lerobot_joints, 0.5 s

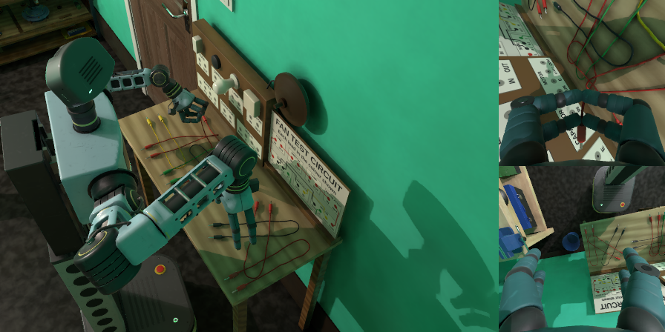R joints 23 126 4 117 -46 98 114, 315 -355 436, 0 0 -100, 0 100 0, 112, tips 19 -66 131, 19 66 131, -19 66 131, -19 -66 131. L joints -28 49 16 123 73 -58 -31, 422 290 112, 50 -46 -73, -57 46 -68, 0, tips 19 6 109, 19 -6 109, -19 -8 109, -19 8 109. Torso joints 743. Base. Camera 103 -936 1382, 24 59 -77, 93 -36 2
{"right_j1.pos": 22.6, "right_j2.pos": 126.3, "right_j3.pos": 4.0, "right_j4.pos": 116.6, "right_j5.pos": -46.2, "right_j6.pos": 98.4, "right_j7.pos": 113.7, "right_grip.pos": 100, "right_thumb_x.pos": 18.6, "right_thumb_y.pos": -65.9, "right_thumb_z.pos": 131.2, "right_index_x.pos": 18.6, "right_index_y.pos": 65.7, "right_index_z.pos": 131.2, "right_middle_x.pos": -18.6, "right_middle_y.pos": 65.7, "right_middle_z.pos": 131.2, "right_ring_x.pos": -18.6, "right_ring_y.pos": -65.7, "right_ring_z.pos": 131.2, "left_j1.pos": -28.1, "left_j2.pos": 48.6, "left_j3.pos": 16.3, "left_j4.pos": 122.6, "left_j5.pos": 73.0, "left_j6.pos": -57.9, "left_j7.pos": -31.0, "left_grip.pos": 0, "left_thumb_x.pos": 18.6, "left_thumb_y.pos": 5.8, "left_thumb_z.pos": 108.5, "left_index_x.pos": 18.6, "left_index_y.pos": -6.3, "left_index_z.pos": 108.8, "left_middle_x.pos": -18.6, "left_middle_y.pos": -8.3, "left_middle_z.pos": 109.3, "left_ring_x.pos": -18.6, "left_ring_y.pos": 8.3, "left_ring_z.pos": 108.6, "t1.pos": 743.1, "forward.pos": 0.0, "left.pos": 0.0, "turn_left.pos": 0.0}

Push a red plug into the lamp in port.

{"right_j1.pos": 22.6, "right_j2.pos": 126.3, "right_j3.pos": 4.0, "right_j4.pos": 116.6, "right_j5.pos": -46.2, "right_j6.pos": 98.4, "right_j7.pos": 113.7, "right_grip.pos": 100, "right_thumb_x.pos": 18.6, "right_thumb_y.pos": -65.8, "right_thumb_z.pos": 131.2, "right_index_x.pos": 18.6, "right_index_y.pos": 65.7, "right_index_z.pos": 131.2, "right_middle_x.pos": -18.6, "right_middle_y.pos": 65.7, "right_middle_z.pos": 131.2, "right_ring_x.pos": -18.6, "right_ring_y.pos": -65.7, "right_ring_z.pos": 131.2, "left_j1.pos": -9.3, "left_j2.pos": 42.6, "left_j3.pos": 12.0, "left_j4.pos": 99.3, "left_j5.pos": 114.6, "left_j6.pos": -76.6, "left_j7.pos": -81.1, "left_grip.pos": 0, "left_thumb_x.pos": 18.6, "left_thumb_y.pos": 3.3, "left_thumb_z.pos": 107.5, "left_index_x.pos": 18.6, "left_index_y.pos": -3.0, "left_index_z.pos": 106.5, "left_middle_x.pos": -18.6, "left_middle_y.pos": -4.4, "left_middle_z.pos": 106.2, "left_ring_x.pos": -18.6, "left_ring_y.pos": 4.4, "left_ring_z.pos": 106.2, "t1.pos": 743.1, "forward.pos": -0.1, "left.pos": 0.1, "turn_left.pos": 0.0}
